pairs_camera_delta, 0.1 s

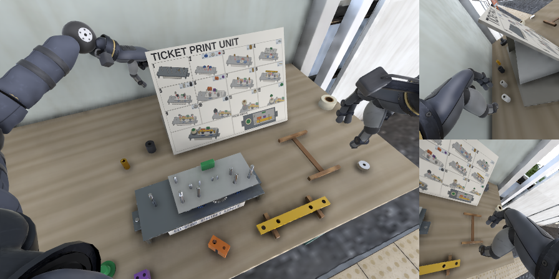R 293 -21 424, 0 64 77, 12 -77 63, 54, tips 15 12 124, 24 81 125, 6 81 125, -10 40 66, -21 39 59. L -196 -202 680, 18 52 83, -79 58 -20, 40, tips 15 -19 124, 24 -74 125, 6 -75 125, -10 -40 66, -21 -39 60. Base. Head 18 50. Camera 1375, 0 -64 -77

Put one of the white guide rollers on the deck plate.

R: position x=+30 y=+1 z=+3 rotation rx=+0.0 ry=+0.6 rz=+1.0 grip=-1 thumb thumb_x=+0 thumb_y=+0 thumb_z=+0 index index_x=+0 index_y=+0 index_z=+0 middle middle_x=+0 middle_y=+0 middle_z=+0 ring ring_x=+0 ring_y=+0 ring_z=-1 little little_x=+0 little_y=+0 little_z=+0 | L: position x=+12 y=+17 z=+40 rotation rx=+0.9 ry=+3.3 rz=+2.5 grip=+1 thumb thumb_x=+0 thumb_y=+0 thumb_z=+0 index index_x=+0 index_y=-1 index_z=+0 middle middle_x=+0 middle_y=+0 middle_z=+0 ring ring_x=+0 ring_y=+0 ring_z=+0 little little_x=+0 little_y=+0 little_z=+0 | base forward=+0 left=+0 turn_left=+0.0
